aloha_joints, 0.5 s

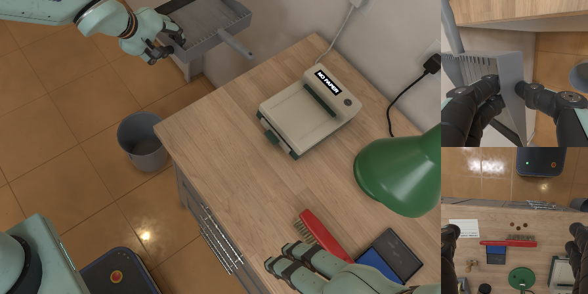R joints -30 10 -14 76 -59 123 -119, 497 -244 1284, 0 0 -100, 0 100 0, 152, tips 0 -92 177, 15 90 178, -15 90 178. L joints 16 15 3 110 -47 20 17, 671 411 1032, 60 6 -80, -79 -7 -61, 0, tips 0 12 175, 15 -10 179, -15 -10 179. Torso joints 484. Camera 378 -131 1737, 29 30 -91, 80 -59 6
[0.278, 0.260, 0.059, 1.912, -0.826, 0.353, 0.293, 0.00, 0.000, 0.012, 0.175, 0.015, -0.010, 0.179, -0.015, -0.010, 0.179, -0.517, 0.183, -0.249, 1.328, -1.035, 2.140, -2.074, 1.00, 0.000, -0.092, 0.177, 0.015, 0.090, 0.178, -0.015, 0.090, 0.178, 0.484]

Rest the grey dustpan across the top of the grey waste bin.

[0.266, 0.362, -0.224, 2.021, -0.866, -0.036, 0.451, 0.00, 0.000, -0.007, 0.166, 0.015, 0.012, 0.167, -0.015, 0.012, 0.167, -0.517, 0.183, -0.249, 1.329, -1.036, 2.139, -2.073, 1.00, 0.000, -0.092, 0.177, 0.015, 0.090, 0.178, -0.015, 0.090, 0.178, 0.484]
